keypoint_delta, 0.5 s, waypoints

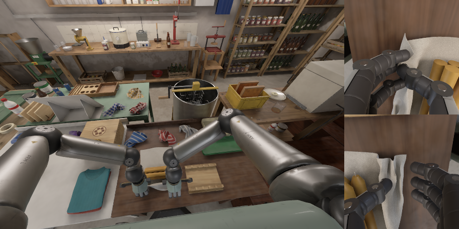R 10 774 148, 1 100 -6, 12 -6 -99, 26, tips 0 -23 144, 23 21 147, 0 21 146, -23 21 147. L -161 768 141, 1 100 -8, -11 8 99, 0, tips 0 2 142, 23 2 143, 0 -13 148, -23 2 142. Base. Camera 816, 0 73 69, 100 0 0

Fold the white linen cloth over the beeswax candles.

R499515498503501504504500495t500500500i500500500m500500500r500500500 L500500500t500489494i500500500m500516494r500500500 B500500500
